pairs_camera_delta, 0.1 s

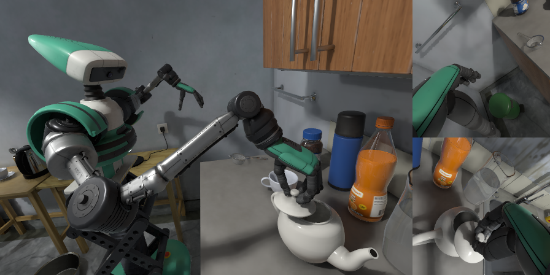R 194 117 418, 10 93 37, 94 2 -33, 11, tips 15 33 124, 21 60 126, 4 60 125, -12 54 122, -28 56 109. L -83 -164 1022, 12 93 36, -99 12 2, 96, tips 15 12 123, 21 -106 124, 4 -106 125, -13 -107 122, -28 -104 102. Camera 454, -12 -93 -36

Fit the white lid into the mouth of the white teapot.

R: position x=+35 y=+3 z=+3 rotation rx=-0.2 ry=+0.2 rz=-0.3 grip=-11 thumb thumb_x=+2 thumb_y=+16 thumb_z=-5 index index_x=-1 index_y=-10 index_z=-3 middle middle_x=+1 middle_y=-6 middle_z=-2 little little_x=+0 little_y=+0 little_z=+0 | L: position x=+0 y=+0 z=+0
